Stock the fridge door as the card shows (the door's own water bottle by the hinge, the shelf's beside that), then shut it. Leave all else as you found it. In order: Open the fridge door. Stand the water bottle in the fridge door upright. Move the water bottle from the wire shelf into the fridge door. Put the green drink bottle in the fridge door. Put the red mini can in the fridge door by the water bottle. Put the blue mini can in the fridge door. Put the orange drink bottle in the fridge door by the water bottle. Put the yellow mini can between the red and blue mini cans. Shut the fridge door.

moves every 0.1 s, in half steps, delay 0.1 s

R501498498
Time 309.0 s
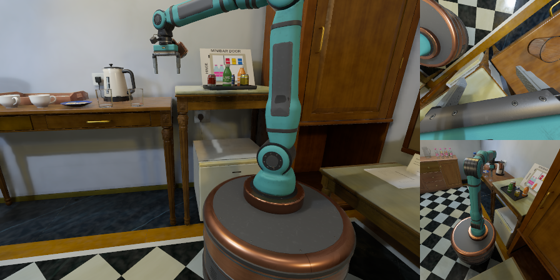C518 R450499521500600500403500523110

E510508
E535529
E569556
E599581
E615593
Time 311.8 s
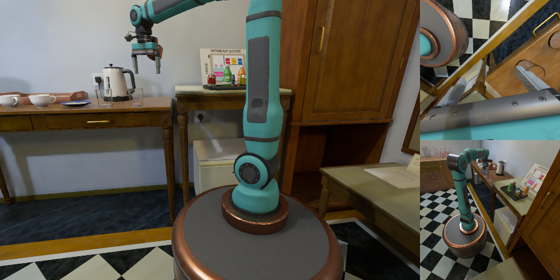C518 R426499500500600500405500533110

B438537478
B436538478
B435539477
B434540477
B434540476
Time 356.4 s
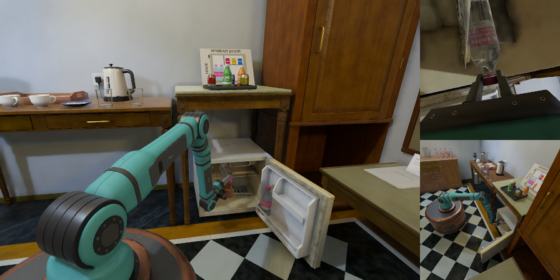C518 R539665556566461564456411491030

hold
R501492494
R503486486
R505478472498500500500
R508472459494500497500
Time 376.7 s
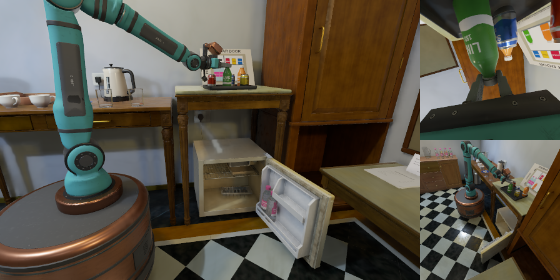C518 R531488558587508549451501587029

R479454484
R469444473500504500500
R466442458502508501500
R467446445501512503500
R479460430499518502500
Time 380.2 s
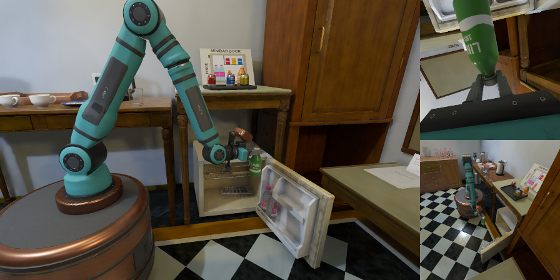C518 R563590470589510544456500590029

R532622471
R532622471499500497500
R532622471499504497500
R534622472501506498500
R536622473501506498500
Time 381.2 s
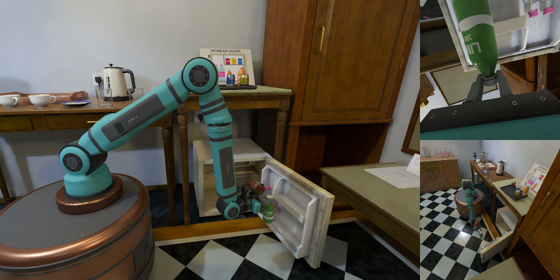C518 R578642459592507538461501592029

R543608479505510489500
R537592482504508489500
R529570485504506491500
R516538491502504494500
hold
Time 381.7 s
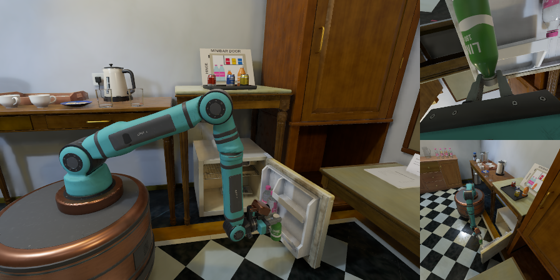C518 R587665454594498533467501594029

hold
hold
R500496500501500498500
R501498503
R514506507
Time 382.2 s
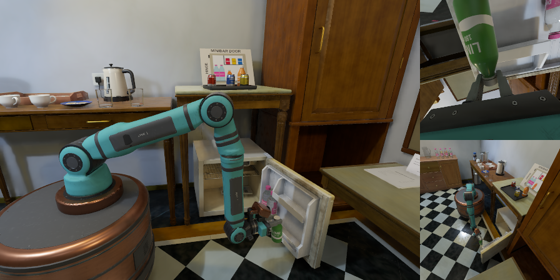C518 R587665454595498532468501595029

R531516515
R554528523499500502500
R567534527
R573532529
R569528528499500504500
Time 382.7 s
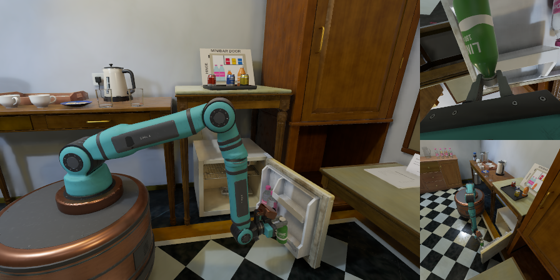C518 R599672459595499532468501595029

R566516525
R562508521498500506500
R557502519
R553500518
R545498516499500502500
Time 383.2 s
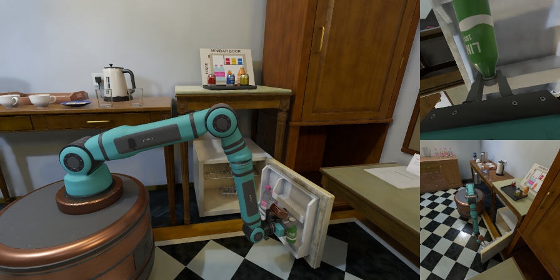C518 R612675464595502533467501595029

R540498514
R534498512500500500500
R530500512501500498500
R520510509502500494500
R511518506503500492500
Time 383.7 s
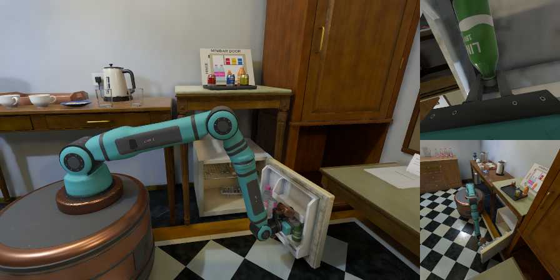C518 R620676466594501533467500594029

R504528501
R502532501
R502534501499500502500
R504534501498500506500
R504530501497500508500
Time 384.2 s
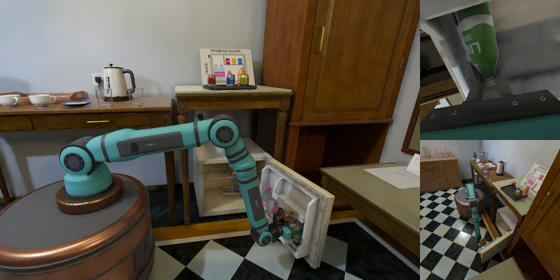C518 R621683467594500533467500594029

R504528501497500509500
R504522501497500509500
R504518501495500507500
R502512501
R499508502499500504500
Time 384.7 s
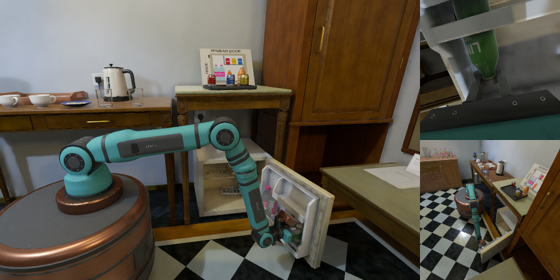C518 R622689467594507533467501594029

hold
R500498500500500500511
hold
hold
R499496502500500500500
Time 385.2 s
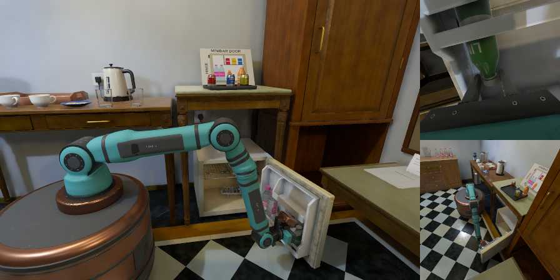C518 R622690467594507533467501594040

hold
hold
hold
R489496496
R475494491
R457492483
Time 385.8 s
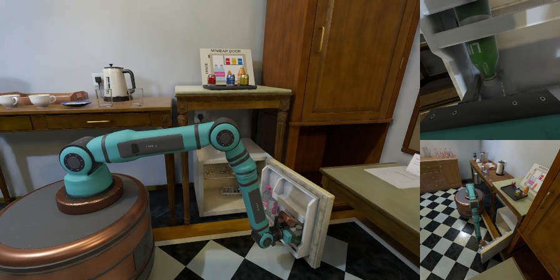C518 R621690467594508533467501594040

R443490480
R429488478499500502500
R417482478501498504500
R407468483499496510500
R401452491499496515500
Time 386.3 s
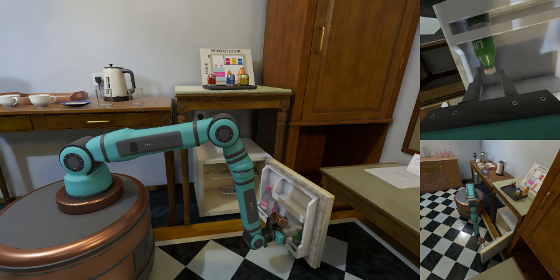C518 R607689462594509533467500594040

R401434505498494523500
R402420518498492529500
R411406527496492535500
R417400533495492536500
R424396535494492536500
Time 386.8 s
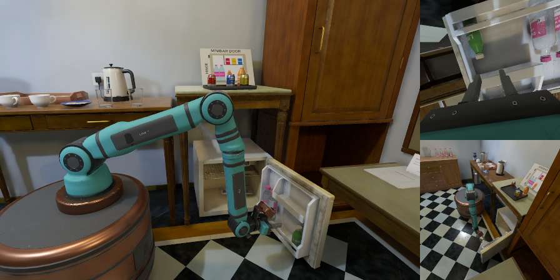C518 R586673465589528537463495593040

R426392535494492532500
R431388536494494530500
R434386537494496526500
R439382537495496522500
R441382536495496517500
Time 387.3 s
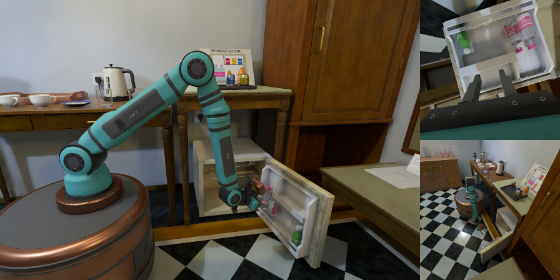C518 R571650472579548539461490592040

R446378534496496515500
R448378534495496511500
R453376534496498509500
R452376534496500505530
R458374532495502502500
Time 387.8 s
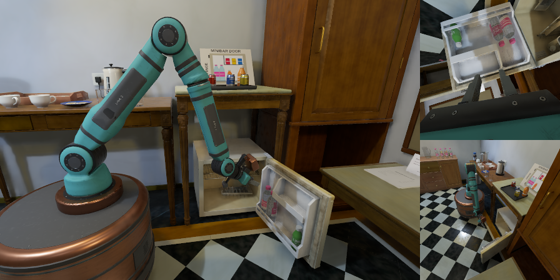C518 R559624480573557539460490591040

R457374534
R460372533495502496500
R460372533496504494500
R461372535496504490500
R461372536498504488500
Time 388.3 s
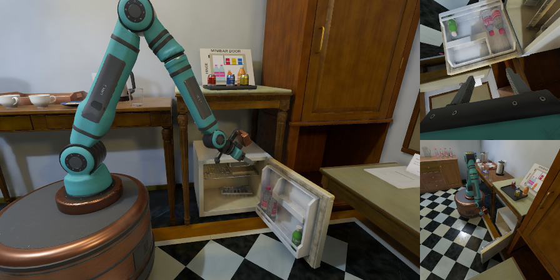C518 R550597487575557535462494592070

R463372537499502487500
R466368536500502485500
R468368537499502482500
R468368537497504481500
R468368537497504480500
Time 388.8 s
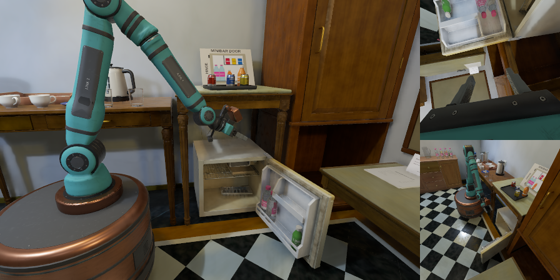C518 R543568495581549532463499593070

R467368536496504477500
R467368537496502477500
R467368537496502477500
R467368537496502475500
R465368538497502473500
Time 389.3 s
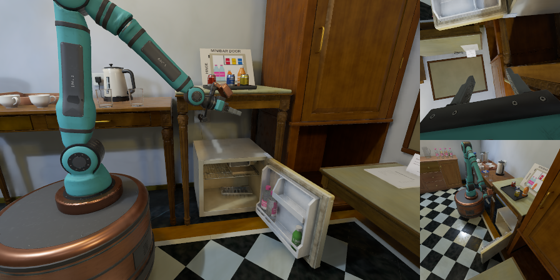C518 R536540503589536529466508594070

R463368540497502473500
R460370543496502475500
R456374549498502476500
R453378552499504479500
R450386560502502482500
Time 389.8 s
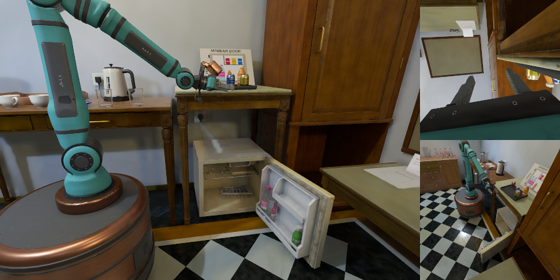C518 R528512513595519526471517594070

R446392567503502484500
R444402577508500488500
R440414585512502493500
R437428592516502500500
R432440595519502505500
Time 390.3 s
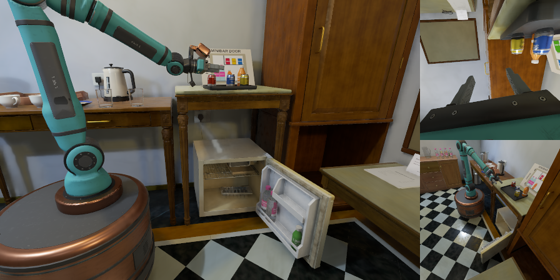C518 R516490529596509525474514596070

R430458599519504513500
R431470598520504520500
R432484596516506527500
R435494589511506530500
R437502584504508534500
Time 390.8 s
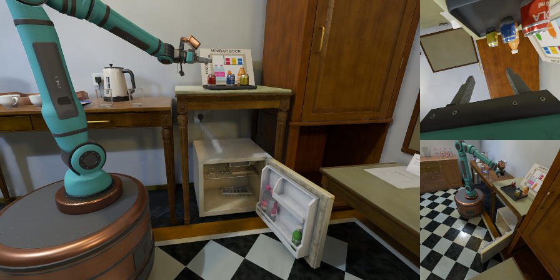C518 R501483550596518523477498597070

R439508581498508536500
R443518578492506539500
R451530574486504540500
R474546568485502536500
R496558560488500533500
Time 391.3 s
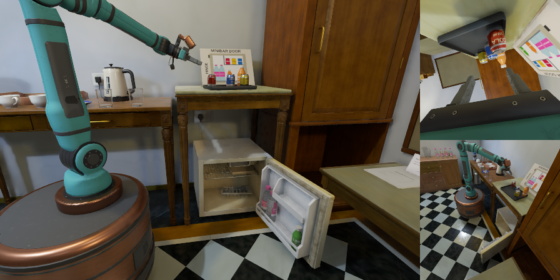C518 R489487568588545516483497599070

R517558543492500523500
R526550525496498513500
R523530510
hold
hold
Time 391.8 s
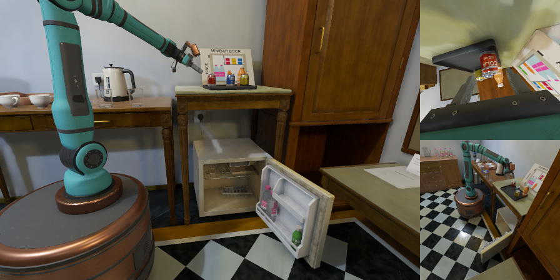C518 R492498576581557514483500599070

hold
hold
hold
R511504498
R522512500
R538520503
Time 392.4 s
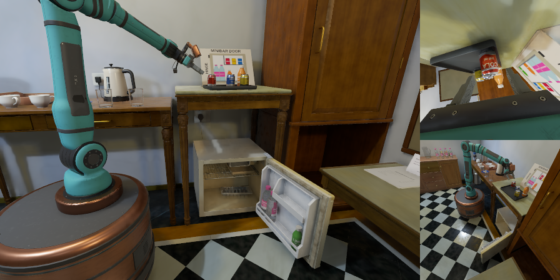C518 R494499576581557514483500599070

R544526504
R546528502500502500500
R546528502
R542526503
R540524505500500500500
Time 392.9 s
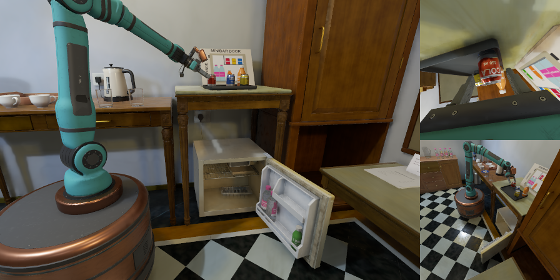C518 R503505577581557513484500599070

R534520504
R526514502
R514508500
hold
hold
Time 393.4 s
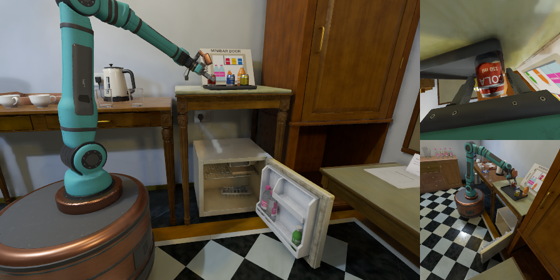C518 R509509578581557513484500599070

hold
R498498498500500500478
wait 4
R500498498500500500495
hold
hold
R496486497500500500506
R492472497
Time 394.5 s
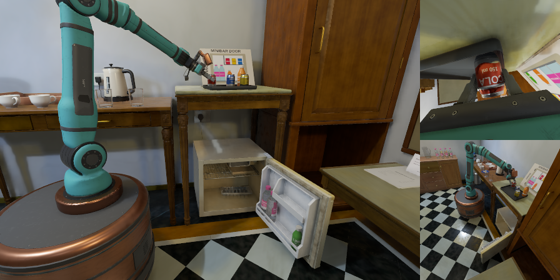C518 R509509578581557513484500599052

R485452493
R478438484
R478432464498502498500
R480432440497504495500
R494446412497504493500
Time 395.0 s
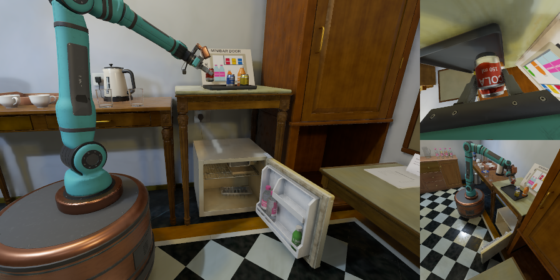C518 R506499574581557512484501599052

R509464392497502491500
R526484379498500488500
R534494376500500486500
R541504377500498486500
R544512379500498486500
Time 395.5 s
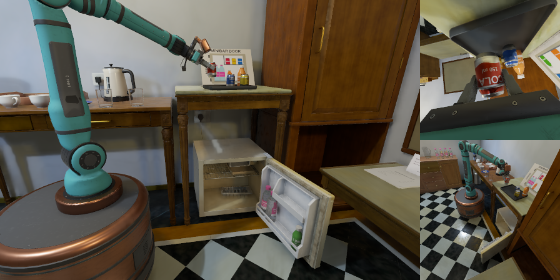C518 R511493548586550511485503599052

R546522382500498486500
R545528384500498486500
R542542389502500488500
R539554395505502493500
R536572407509502497500
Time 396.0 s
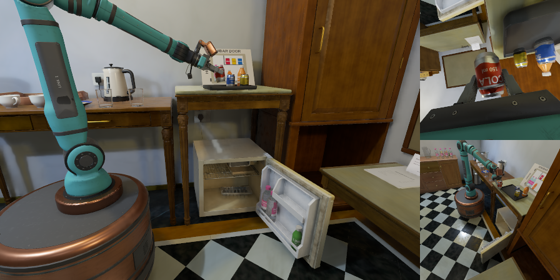C518 R521501523590541513484503599052

R534584418508502501500
R531596432507500505500
R529604444505500507500
R528610452503500509500
R527612458501500508500
